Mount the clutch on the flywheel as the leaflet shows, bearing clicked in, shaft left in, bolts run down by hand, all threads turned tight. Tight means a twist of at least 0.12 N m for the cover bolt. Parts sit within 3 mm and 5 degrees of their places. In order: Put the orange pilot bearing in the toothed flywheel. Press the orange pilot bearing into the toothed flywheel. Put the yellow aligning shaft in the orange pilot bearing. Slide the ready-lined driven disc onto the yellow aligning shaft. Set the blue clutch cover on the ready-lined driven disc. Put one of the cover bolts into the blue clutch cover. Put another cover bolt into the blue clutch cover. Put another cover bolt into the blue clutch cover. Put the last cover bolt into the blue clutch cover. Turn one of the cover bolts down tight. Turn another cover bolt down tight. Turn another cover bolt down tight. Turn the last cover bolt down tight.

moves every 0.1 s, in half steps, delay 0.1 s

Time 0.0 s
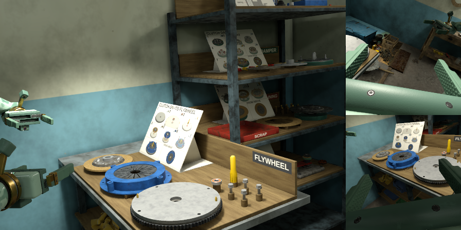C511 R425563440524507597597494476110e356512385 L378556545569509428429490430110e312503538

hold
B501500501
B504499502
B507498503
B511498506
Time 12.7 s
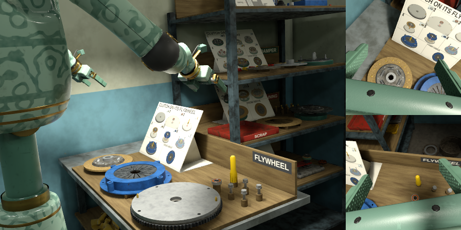C511 R532542564550558565579500439110e492504458 L410541660551564557575500434110e326497583

R498538500e506536499 L498538500e497532504
R500540498e504536499 L500540500e497532504
R500540498e504536497 L500540498e497532506
R500538500e504536499 L500536498e497532504
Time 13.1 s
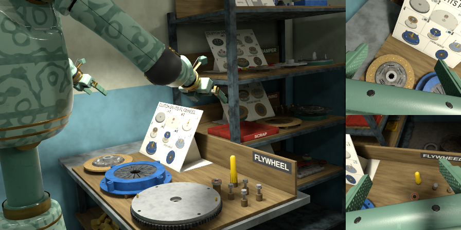C511 R532552564550558565579500439110e493512457 L410550660551564557575500434110e325505584

R500540500e504538499 L500542498e497534504
R500538498e504538497 L500540500e497534506
R500540498e504538497 L498538500e497534504
R500538500e504536499 L500538500e497534504
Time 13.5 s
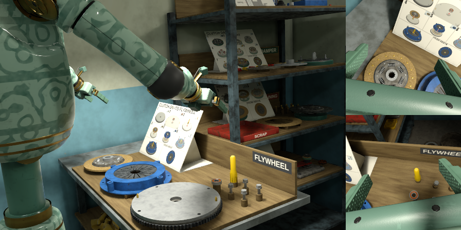C511 R532561564550558565579500439110e494521457 L410559660551564557575500434110e324512585

R500542500e504538499 L500542500e499534504
R498540500e504538499 L498540500e497534504
R498540500e504540499 L498542498e497536504
R500540500e504542499 L500540498e499536504
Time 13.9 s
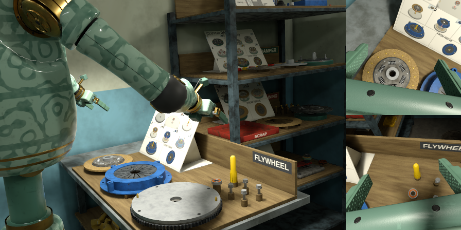C511 R532569564550558565579500439110e494527457 L410567660551564557575500434110e324518586

R500542498e504540499 L502540500e499536504
R500540498e504538497 L500538500e499534504
R500538500e504538499 L498538498e497534504
R500540500e504538499 L500540498e499534504
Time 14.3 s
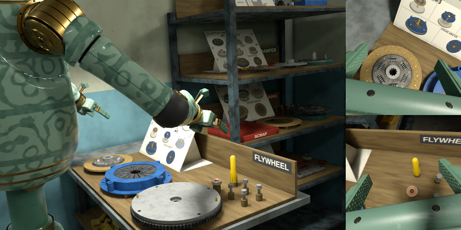C511 R532579564550558565579500439110e495538457 L410577660551564557575500434110e323528587

R500540498e504538499 L500540498e499534504
R500538498e504538499 L500538500e499534504
R500538500e506538499 L500538500e499534506
R500540500e506540499 L500540500e499536506
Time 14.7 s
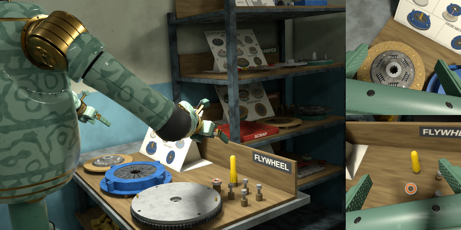C511 R532588564550558565579500439110e496547457 L410586660551564557575500434110e323536588

R500540500e506540499 L500540500e499536506
R500540500e506540499 L500540500e499534506
R498540498e506540499 L500542498e499534506
R498540498e506540499 L500540498e497534504
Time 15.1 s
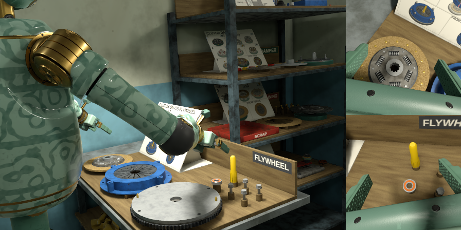C511 R531598564550558565579500439110e498556457 L410596660551564557575500434110e323544589

R500540500e506540499 L498538500e497534506
R500542500e506540499 L498540500e499534506
R500538500e508538499 L500538498e499532506
R500532500e510536499 L500532498e497530508
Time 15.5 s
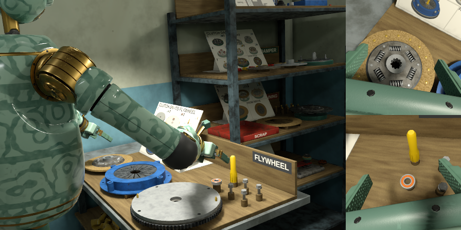C511 R532607564550558565579500439110e499565457 L410605660551564557575500434110e322551591

R500528498e512538496 L500528498e495528509
R500520498e510528497 L500522500e497520508
R500512500e506514499 L500514500e499508506
R500506500e502504500 Le501500504
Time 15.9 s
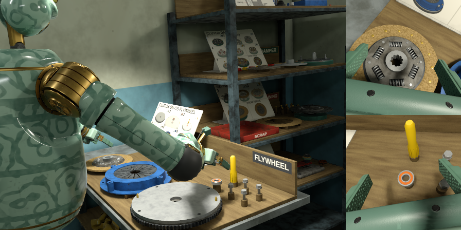C511 R532611564550558565579500439110e501571457 L410609660551564557575500434110e321555592

Re502500500
hold
hold
R500502500
R503514506
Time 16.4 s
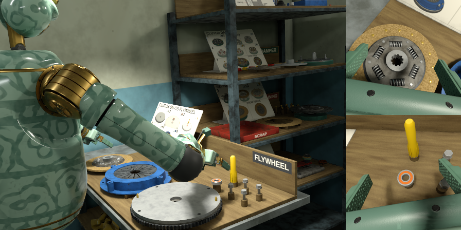C511 R532612564550558565579500439110e502571457 L410610660551564557575500434110e321555593

R506528513500498500460
R511542521500498498460 L500500500
R511550525502500500460
R509548519
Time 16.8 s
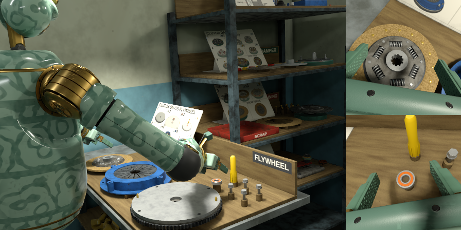C511 R533618567549557565580500440070e500572461 L410610660551564557575500434110e321555593

R503540510500500500500
R500530502
R498520498
R500510498
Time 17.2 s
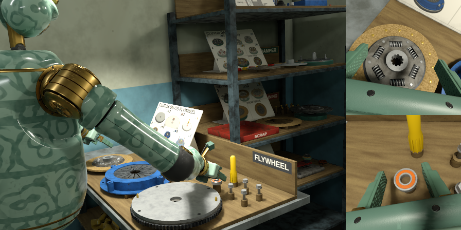C511 R534627570549557566580500440058e496574466 L410610660551564557575500434110e321555593

hold
hold
R498500500500500500460
R498500500500500500460
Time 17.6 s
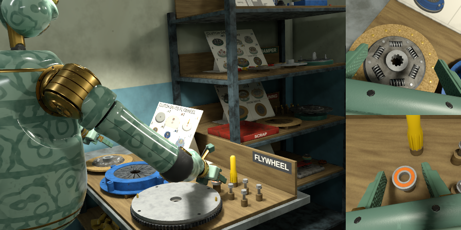C511 R534628570549557565580500440049e496575466 L410610660551564557575500434110e321555593

R500498498500500500460
R500498498500500500490
R500500500500500500490
R500500500500500500490
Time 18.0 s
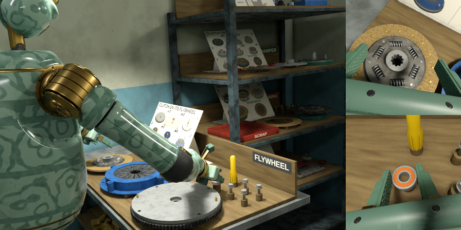C511 R534628570549557565580500440039e496575466 L410610660551564557575500434110e321555593

hold
hold
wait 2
R500482500
R496468497
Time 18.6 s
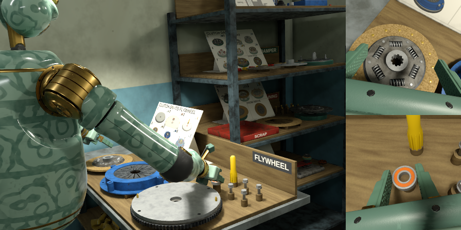C511 R534627570549557565580500440039e496574466 L410610660551564557575500434110e321555593

R479466477
R456474457
R440482443
R431490434
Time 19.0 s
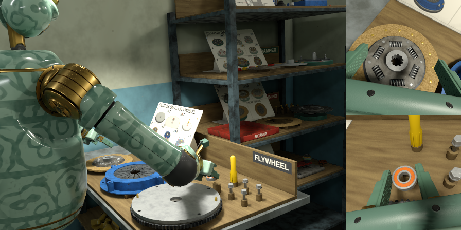C511 R526621562549557565580500440039e498575455 L410610660551564557575500434110e321555593

R426494431
R426494431
R426494431
R426494431
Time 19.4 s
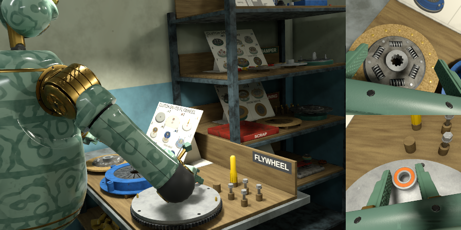C511 R511620549549557565580500440039e495578444 L410610660551564557575500434110e321555593

R426496431
R433498436
R456508459
R482520484
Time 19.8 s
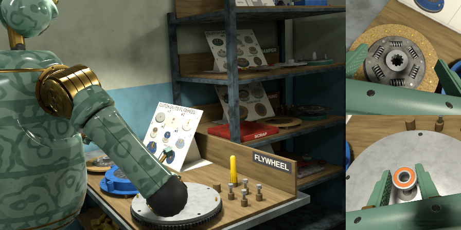C511 R496619535549557565580500440039e490580431 L410610660551564557575500434110e321555593

R493516495
R498504498
hold
hold
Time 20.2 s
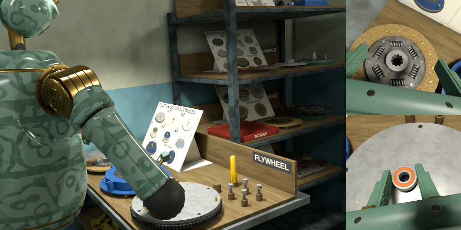C511 R495622534549557565580500440039e489581429 L410610660551564557575500434110e321555593

R500504500
R500508502
R500512502
R500514500
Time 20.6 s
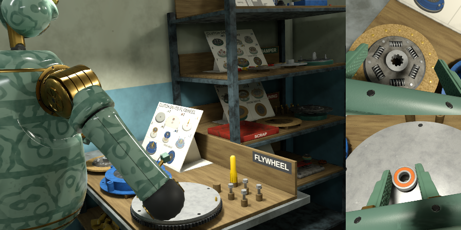C511 R495623534549557565580500440039e489581429 L410610660551564557575500434110e321555593

R500512500
R500512500
R498510498
R498512498
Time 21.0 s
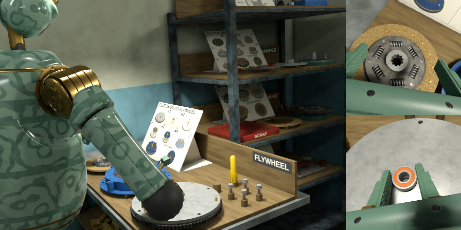C511 R495625534550557566580499440039e488581430 L410610660551564557575500434110e321555593

hold
hold
hold
R502502502495500505500
R502500502487500508500
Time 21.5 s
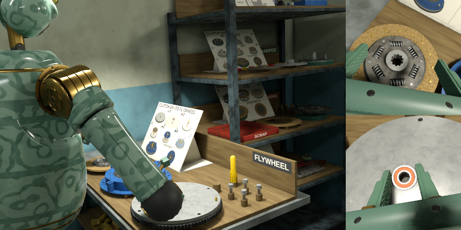C511 R495626534549558565580500440038e488582430 L410610659551564557575500434110e321555593

R502498502485500508500
R500496500487500506500
R500496500490500503500
hold
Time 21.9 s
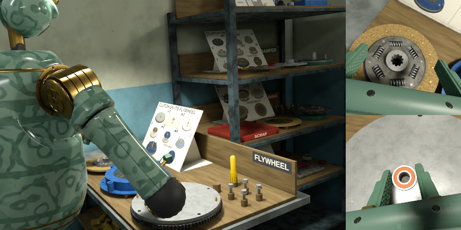C511 R495626534546566559580498440038e489581432 L410610660551564557575500434110e321555593

hold
hold
R500502500494500503500
R500504500489500508500
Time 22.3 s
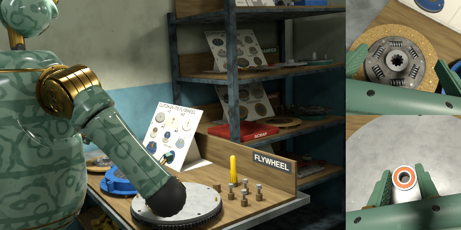C511 R495626534545569557580497440038e490581434 L410610660551564557575500434110e321555593

R500506500
R498508498
R500508498498500500500
hold
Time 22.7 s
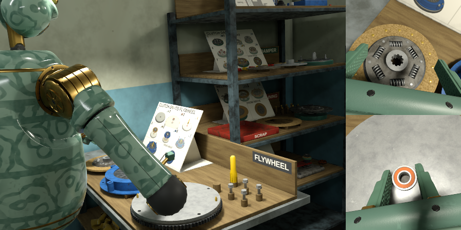C511 R495626534544571555580498440038e490581435 L410610659551564557575500434110e321555593

hold
hold
R500508498498500500510
R500508498498500500507
hold
